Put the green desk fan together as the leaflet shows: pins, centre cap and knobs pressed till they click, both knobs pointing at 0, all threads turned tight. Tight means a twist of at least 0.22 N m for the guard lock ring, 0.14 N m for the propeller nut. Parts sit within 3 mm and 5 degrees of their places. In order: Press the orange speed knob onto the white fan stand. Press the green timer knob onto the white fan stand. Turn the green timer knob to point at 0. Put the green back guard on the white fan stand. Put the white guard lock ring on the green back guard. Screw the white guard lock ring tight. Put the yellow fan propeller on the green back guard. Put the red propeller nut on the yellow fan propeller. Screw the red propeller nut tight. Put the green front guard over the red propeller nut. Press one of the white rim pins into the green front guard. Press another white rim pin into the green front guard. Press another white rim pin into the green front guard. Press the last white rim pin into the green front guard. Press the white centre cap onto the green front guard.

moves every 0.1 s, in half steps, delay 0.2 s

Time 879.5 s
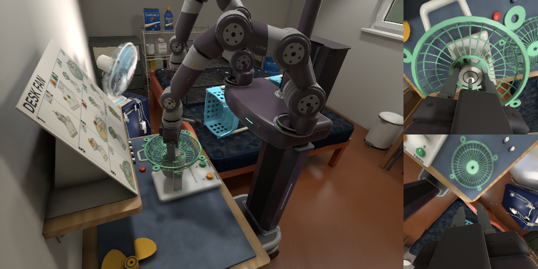C535 R478623496500600500403500524030e513505497 L481644418501600499510501599053e523533415

L502498498500524500500
L502498498500548500500
L502498498502574500500
L502498498502592500500
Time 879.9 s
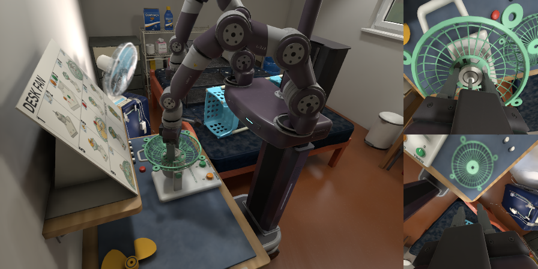C535 R478623496500600500403500524030e513505497 L481644418500600499523501597053e523533415

L502498500502598500500
L502498500502600500500
L502498500502600500500
L502498500502596500500
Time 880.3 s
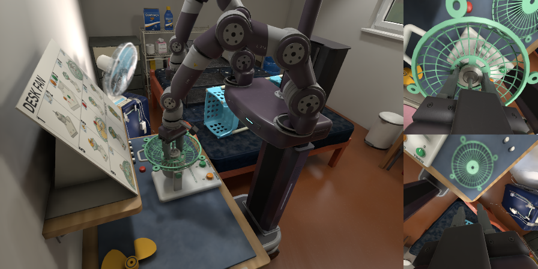C535 R478623496500600500403500524030e513505497 L481644418500600499579501561053e523532415

L502498500500574500500
L504498500500552500500
L504498500500542500500
L504498500500540500500
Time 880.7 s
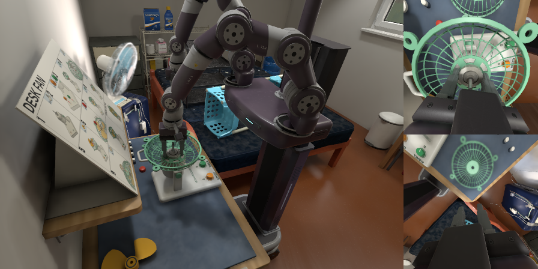C535 R478623496500600501403500524030e513505497 L481644418499600499600501503053e524532415

L504498500500540500500
L504498500500540500500
L504498500500540500500
L504498500500542500500
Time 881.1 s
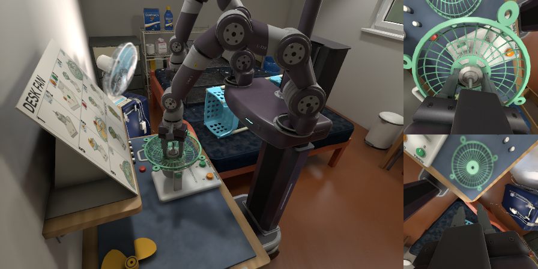C535 R478623496500600501403500524030e513505497 L480644418499600500597501476053e524532415

L502498498500542500500
L502498498500538500500
L502498498500498500500
hold
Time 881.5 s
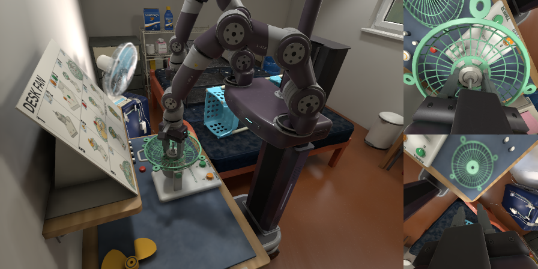C535 R478623496500600500403500524030e513505497 L481644418499600500585501447052e524532415

hold
hold
hold
L502498498500514500500
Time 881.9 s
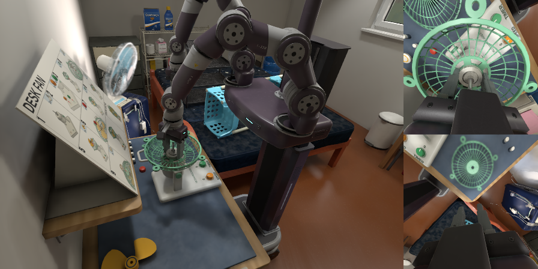C535 R478623496500600500403500524030e513505497 L481644418499600500586501448051e524532415

L502498498500530500500
L502498500500528500500
hold
L504498500
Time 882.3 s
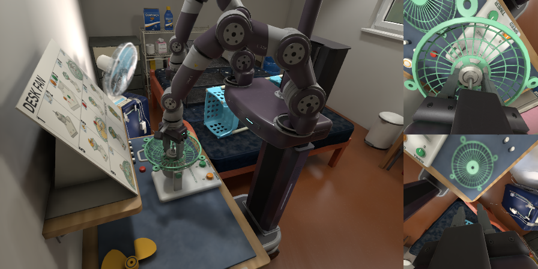C535 R478623496500600501403500524030e513505497 L480644418499600500579501439052e523532415

hold
hold
L504498500500504500518
hold
hold
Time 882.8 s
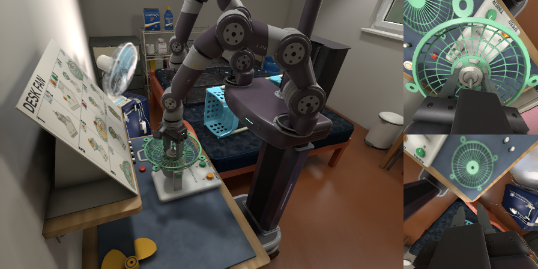C535 R478623496500600500403500524030e513505497 L481644418499600500578501437069e524532415

hold
hold
hold
L502476498502496500500
L502448498502488500500
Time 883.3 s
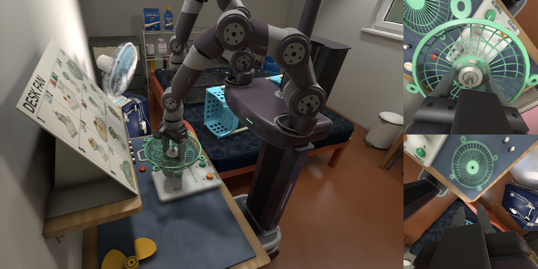C535 R478623496500600500403500524030e513505497 L481644418499600500577500436070e524532415

L504416496506464496500
L506394492510440494500
L509386486514424495500
L509390478516416495500
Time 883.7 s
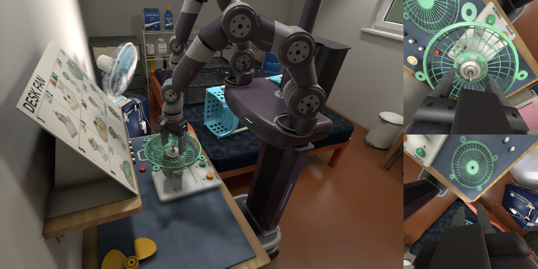C535 R478623496500600500403500524030e513505497 L481631417500600503588502452070e531522412

L511400466518412497500
L512412456520410499497
L515428443518412503500
L515442433516412505497
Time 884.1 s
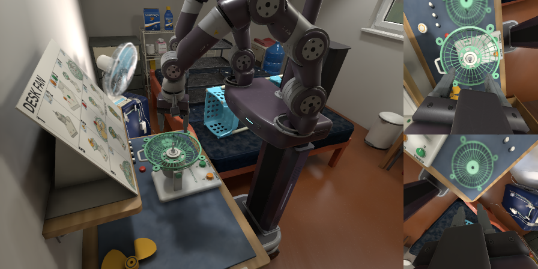C535 R478623496500600500403500524030e513505497 L482611413497599513600503505070e540513408

L515460423516412509500
L514478413514412511496
L512498406509412512500
L508516402507410514495
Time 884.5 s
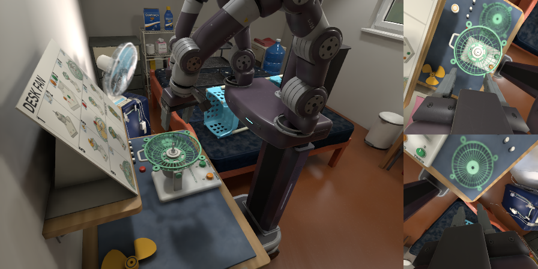C535 R478623496500600500403500524030e513505497 L485598399481596520575502566064e553506402

L503534398505410516500
L497550396501412516500
L491568397497414516500
L484584399495422514500
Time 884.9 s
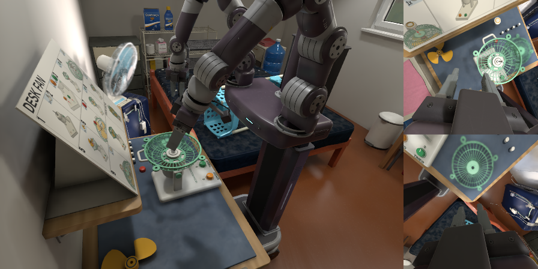C535 R478623496500600500403500524030e513505497 L486601378460592507519500598055e558506398

L478596411496448510500
L471604423496474506497
L465608434
L460610444498496502500
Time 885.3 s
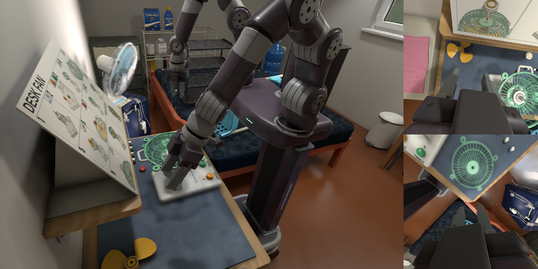C535 R478623496500600500403500524030e513505497 L481621355454587483465500594055e545522387

L456610452
L452612458
L450608464
L451602468
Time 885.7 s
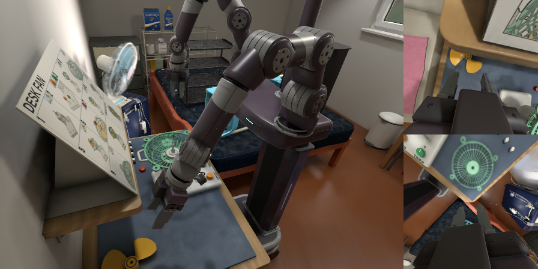C535 R478623496500600500403500524030e513505497 L471646343455587482462500593052e534546377

L457588476
L465570482
L472550489
L482532493498500502500
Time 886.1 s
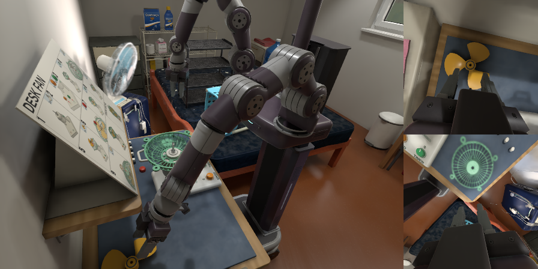C535 R478623496500600501403500524030e514505497 L461667336455587481462500593052e525566372

L492516498
hold
hold
hold
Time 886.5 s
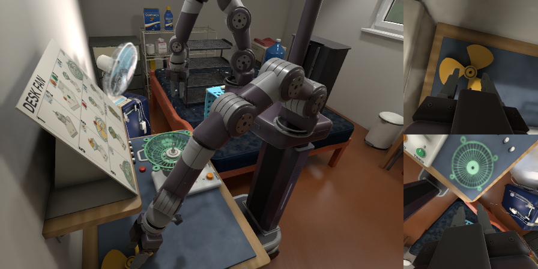C535 R478623496500600501403500524030e514505497 L457673335454587481462501593052e523571371

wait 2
L500500502
hold
L502498502
hold
